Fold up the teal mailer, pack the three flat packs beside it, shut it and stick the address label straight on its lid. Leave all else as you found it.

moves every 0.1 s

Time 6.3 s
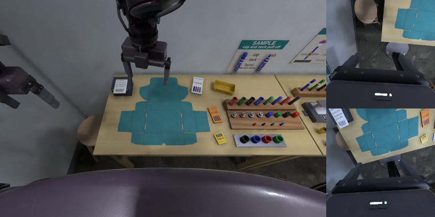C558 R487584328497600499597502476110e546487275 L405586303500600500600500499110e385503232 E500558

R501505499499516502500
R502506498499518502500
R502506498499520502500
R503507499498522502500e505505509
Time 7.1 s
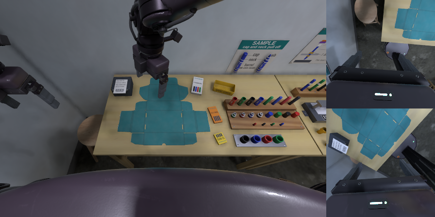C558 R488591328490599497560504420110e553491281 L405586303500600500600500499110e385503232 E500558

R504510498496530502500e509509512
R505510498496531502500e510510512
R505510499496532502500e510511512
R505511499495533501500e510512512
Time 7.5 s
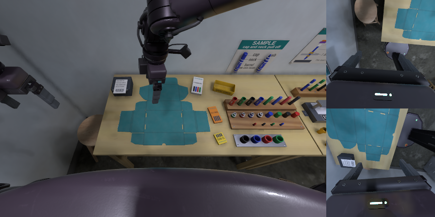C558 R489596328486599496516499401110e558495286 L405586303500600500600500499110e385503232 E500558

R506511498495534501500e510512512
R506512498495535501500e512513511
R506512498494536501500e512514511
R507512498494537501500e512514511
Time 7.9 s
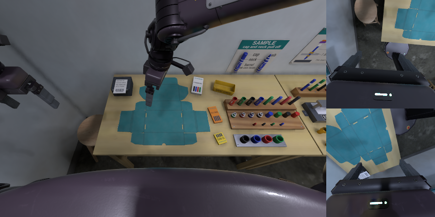C558 R492602327483598496463490408110e564500291 L405586303500600500600500499110e385503232 E500558

R508512498493538501500e513514510
R509513497493538501500e513516510
R510514497493539500500e512516509
R510513497492539500500e512516509
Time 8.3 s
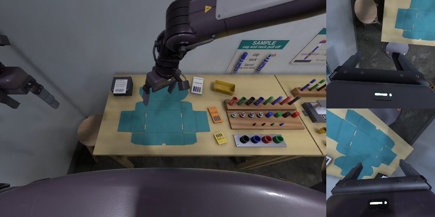C558 R495608327480598496418481446110e570507294 L405586303500600500600500499110e385503232 E500558

R510513497492540500500e512517508
R510514497492540499500
R511514497492540499500
R512513497492540499500
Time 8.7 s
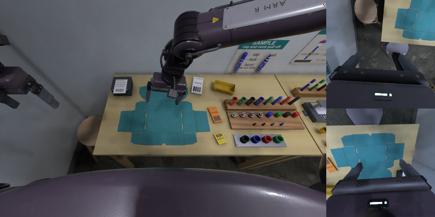C558 R499614326479598497402479505110e576514297 L405586303500600500600500499110e385503231 E500558

R513514496492540499500
R513514495492540499500e512516504
R514514495492540499500
R514513495492539498500
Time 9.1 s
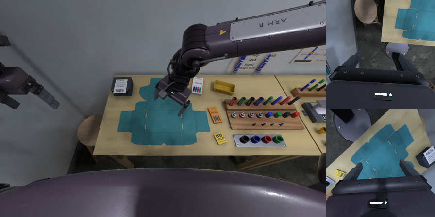C558 R505621324479598498423485563110e583522299 L405586303500600500600500499110e385503232 E500558

R514514495492539498500
R514513495493539498500
R515513495493538498500
R516513494493537498500
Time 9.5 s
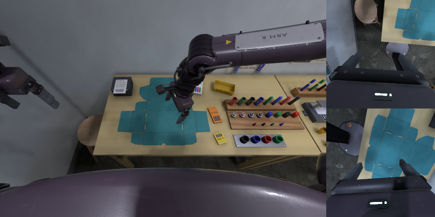C558 R511627323481598498471496596110e588530299 L405586303500600500600500499110e385503232 E500558

R516513493493536498500
R515512494494535498500
R515511494495534498500
R515511493495533498500
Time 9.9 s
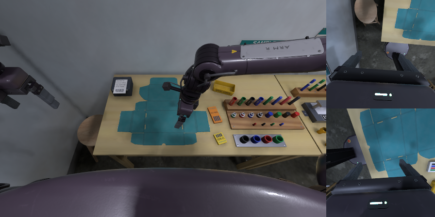C558 R517633320483599499524505597110e594536298 L405586303500600500600500499110e385503232 E500558

R515511493495532498500
R515510493495531498500
R514509494496529498500
R514509493496528498500
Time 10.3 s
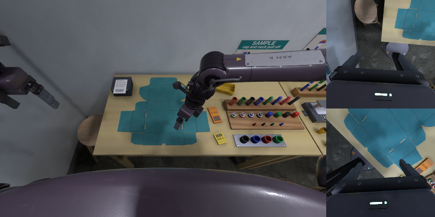C558 R522637318485599500561509579110e598542296 L405586303500600500600500499110e385503232 E500558

R514509493497526498500
R513508494497525498500
R512507494497523498500
R512506494498522498500
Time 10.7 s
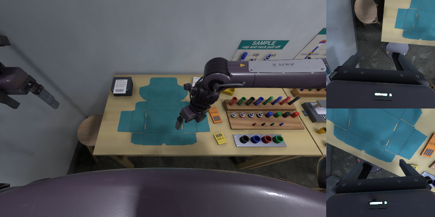C558 R529641315489599500588510546110e601546294 L405586303500600500600500499110e384503232 E500558

R511506494498520498500e506510496
R510505494498518498500e503511497
R510505495499516498500
R508504496499515499500
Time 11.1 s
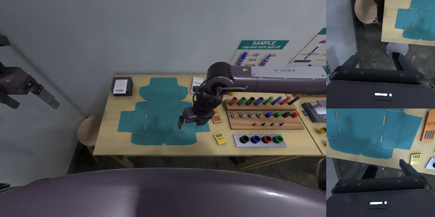C558 R533643313492600500598508520110e604549292 L404586303500600500600500499110e384503232 E500558

R507504495499513499500
R507503496499511499500
R506502497499509499500
R505501497500507499500
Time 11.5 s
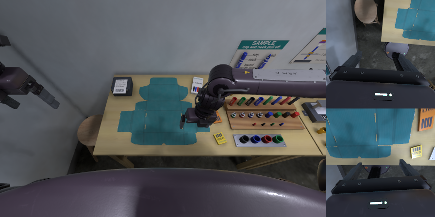C558 R535645312493600500600507504110e605551291 L405586303500600500600500499110e384503232 E500558

R503501497500505499500
R502501498500503500500
hold
R501500498500501500500
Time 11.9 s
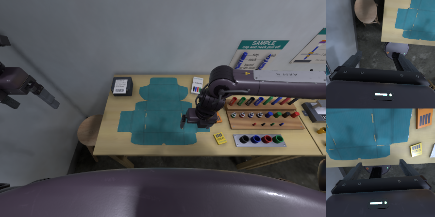C558 R536645312494600500600506499110e606551290 L405586303500600500600500499110e384503232 E500558

hold
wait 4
R501499498
hold
hold
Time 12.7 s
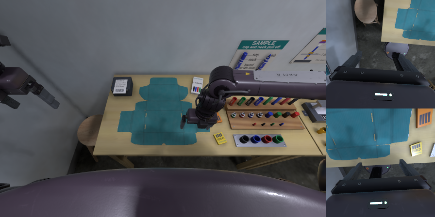C558 R536645311494600500600506499110e606551290 L405586303500600500600500499110e384503232 E500558

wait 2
L500501498500499499500
L499503498501497498500
L497506499502496497500
L496509499502494496500
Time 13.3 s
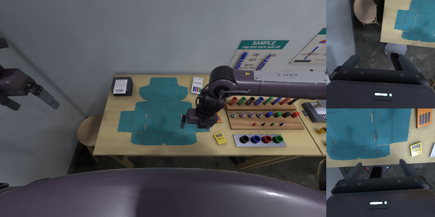C558 R536645311494600500600506499110e606551290 L404588303503600501600497502110e383505230 E500558

L497513499502492494500e488519497
L498517500502491493500e485525496
L501521500502491492500e484529497
L505524501501491491500e483533499
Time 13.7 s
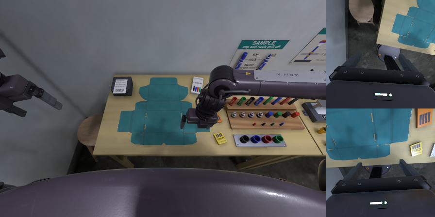C558 R536645311494600500600506499110e606551290 L403595304513599505598486515110e377515228 E500558

L510528502501491490500e484537503
L516531504500491490500e484541505
L524533505499493490500e486544512
L531534506498495490500e489546518
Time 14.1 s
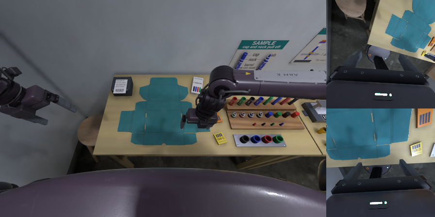C558 R536645312494600500600506499110e606551290 L410609306528596507592471528110e370533230 E500558

L538533508497496490500e492546524
L545532508497498492500e496543530
L550529507497501494500e500541534
L553527505497503496500e504536540
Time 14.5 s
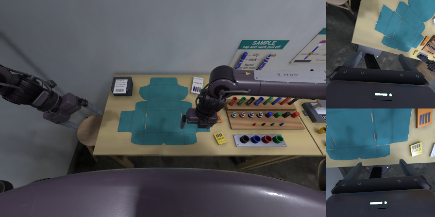C558 R536645311494600500600506499110e606551290 L428623310540592503587462532110e368551242 E500558

L553524504497505498500e508529542
L551520503498506500500e512521545
L548519500498507503500e516516547
L543517497499508505500e519509547
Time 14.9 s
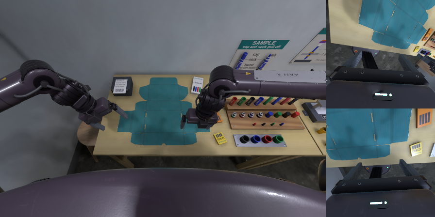C558 R536645311494600500600506499110e606551290 L450633311540592496589463525110e373561261 E500558

L536515496500509507500e521503545
L529514497501509508500e522499541
L522513497503508509500e524495538
L516511498504507510500e523490534
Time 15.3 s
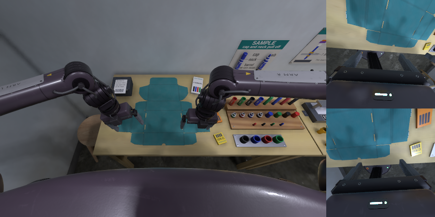C558 R536645311494600500600506499110e606551290 L463640310527596493596474513110e382561278 E500558

L510509499504506510500e522487530
L505507501504506509500e521488525
L501506502504505508500e517489519
L499505502504504507500e515491515
